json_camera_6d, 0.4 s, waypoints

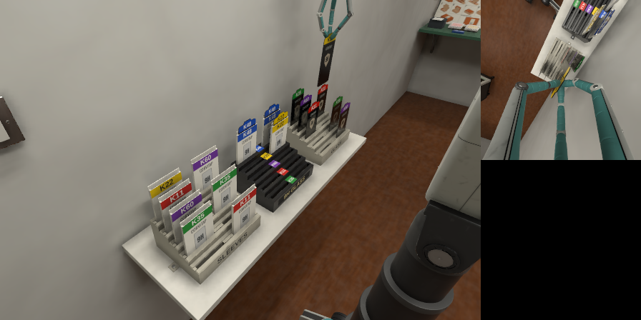R 301 -417 973, 2 79 61, -76 -38 52, 0, tips 0 -7 199, 4 3 199, -4 3 199. Base. Camera 698, 0 -80 -60
{"arm": {"position": [0.301, -0.417, 0.973], "rotation": [-0.645, 0.475, -0.598, -0.764, -0.379, 0.522], "gripper": 0.000, "thumb": [0.000, -0.007, 0.199], "index": [0.004, 0.003, 0.199], "middle": [-0.004, 0.003, 0.199]}, "base": [0.000, 0.000, 0.000]}

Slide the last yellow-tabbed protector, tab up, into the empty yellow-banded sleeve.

{"arm": {"position": [0.180, -0.348, 0.873], "rotation": [-0.645, 0.497, -0.580, -0.763, -0.379, 0.523], "gripper": 0.010, "thumb": [0.000, 0.005, 0.194], "index": [-0.012, -0.007, 0.191], "middle": [0.012, -0.007, 0.191]}, "base": [0.000, 0.000, 0.000]}
